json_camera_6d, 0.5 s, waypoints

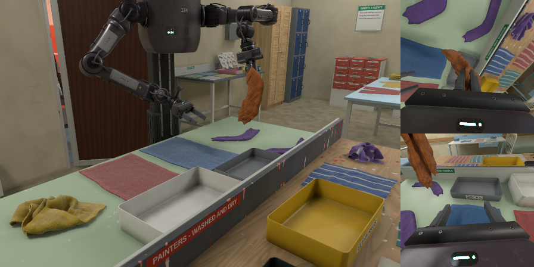R -5 -65 1395, 81 53 -26, -45 28 -85, 80. L 247 -262 1408, 20 98 6, 90 -16 -41, 9. Base. Camera 562, 0 -95 -31
{"right": {"position": [-0.005, -0.065, 1.395], "rotation": [0.374, -0.804, -0.462, -0.452, 0.277, -0.848], "gripper": 0.080}, "left": {"position": [0.247, -0.262, 1.408], "rotation": [0.389, -0.132, 0.912, 0.900, -0.155, -0.407], "gripper": 0.009}, "base": [0.000, 0.000, 0.000]}

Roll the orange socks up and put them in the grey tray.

{"right": {"position": [-0.006, -0.064, 1.394], "rotation": [0.373, -0.801, -0.468, -0.457, 0.280, -0.844], "gripper": 0.080}, "left": {"position": [0.201, -0.248, 1.353], "rotation": [0.346, -0.375, 0.860, 0.876, -0.200, -0.439], "gripper": 0.006}, "base": [0.000, 0.000, 0.000]}
